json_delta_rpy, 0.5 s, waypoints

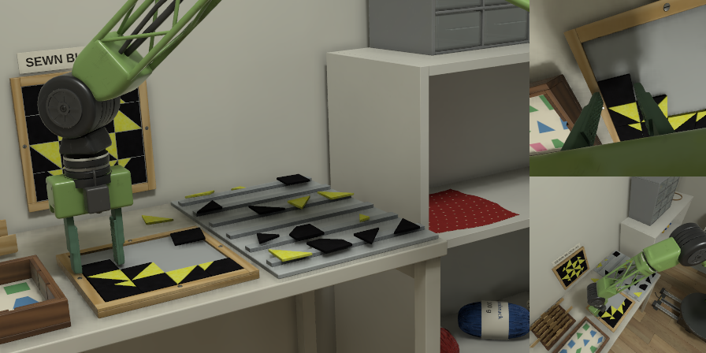R 1010 253 19, 0 0 -100, -55 -84 -1, 52. Base. Camera 241 1071 442, 49 -83 -27, -87 -49 -5

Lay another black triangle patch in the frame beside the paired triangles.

{"arm": {"position": {"x": -7.9, "y": -23.5, "z": 22.1}, "rotation": {"roll": 0.0, "pitch": -0.1, "yaw": 2.8}, "grip": 0.41}, "base": {"forward": 0.1, "left": 0.0, "turn_left": 0.0}}
